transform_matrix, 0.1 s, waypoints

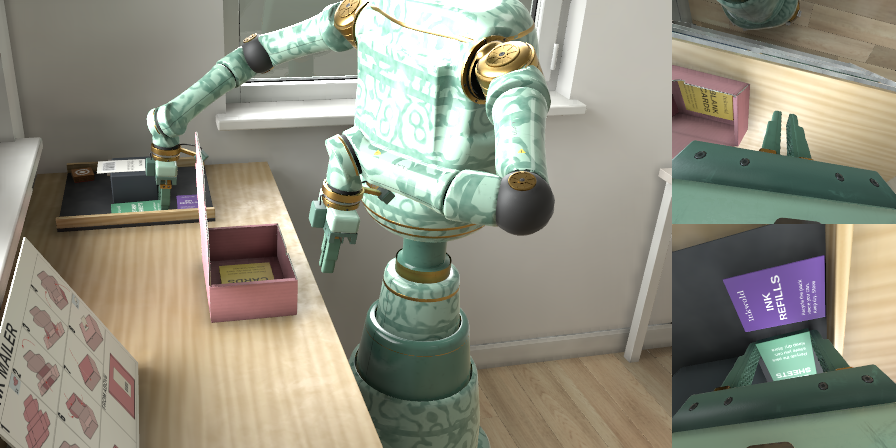R 448 -456 23, 9 -3 -100, 28 96 0, 70. L 373 201 172, 11 -11 -99, 31 95 -7, 9. Base. Camera 975 1217 839, -46 -76 -45, -86 50 4
right matrix: -0.957 0.276 0.092 0.448 0.275 0.961 -0.027 -0.456 -0.096 -0.001 -0.995 0.023; gripper: 0.070
left matrix: -0.943 0.313 0.113 0.373 0.302 0.947 -0.109 0.201 -0.141 -0.069 -0.988 0.172; gripper: 0.009
base: 0.000 0.000 0.000

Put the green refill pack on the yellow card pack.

right matrix: -0.957 0.278 0.085 0.448 0.276 0.961 -0.024 -0.457 -0.088 0.000 -0.996 0.054; gripper: 0.060
left matrix: -0.943 0.313 0.113 0.373 0.302 0.947 -0.109 0.201 -0.141 -0.068 -0.988 0.172; gripper: 0.010
